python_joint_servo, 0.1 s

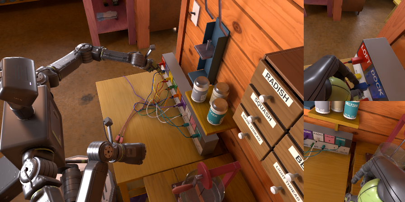R joints 118 74 -87 134 -95 78 -96, 395 -214 255, 9 36 -93, 97 -24 0, 12, tips 15 28 125, 15 65 125, 6 44 74, -10 41 66, -22 39 59. L joints 80 45 -79 79 45 -74 146, 680 336 103, 68 -28 -68, -5 -94 34, 2, tips 16 -34 125, 16 -57 126, 7 -45 63, -10 -44 56, -22 -42 51. Torso joints 284. Base. Camera 321 -651 1125, 19 59 -78, 96 -29 1
right.servo_j([2.067, 1.286, -1.522, 2.342, -1.663, 1.364, -1.667])
right.gripper.move(0.012)
right.move_thumb(0.015, 0.028, 0.125)
right.move_index(0.015, 0.065, 0.125)
right.move_middle(0.006, 0.044, 0.074)
right.move_ring(-0.010, 0.041, 0.066)
right.move_little(-0.022, 0.039, 0.059)
left.servo_j([1.398, 0.793, -1.387, 1.376, 0.777, -1.297, 2.553])
left.gripper.move(0.002)
left.move_thumb(0.016, -0.034, 0.125)
left.move_index(0.016, -0.057, 0.126)
left.move_middle(0.007, -0.045, 0.063)
left.move_ring(-0.010, -0.044, 0.056)
left.move_little(-0.022, -0.042, 0.051)
torso.move(0.284)
base.move(0.000, 0.000, 0.000)

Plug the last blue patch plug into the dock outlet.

right.move_thumb(0.015, 0.027, 0.125)
right.move_index(0.014, 0.066, 0.125)
right.move_little(-0.021, 0.039, 0.059)
left.servo_j([1.398, 0.784, -1.386, 1.358, 0.777, -1.291, 2.544])
left.gripper.move(0.000)
left.move_thumb(0.019, -0.066, 0.111)
left.move_index(0.022, -0.026, 0.110)
left.move_ring(-0.010, -0.043, 0.056)
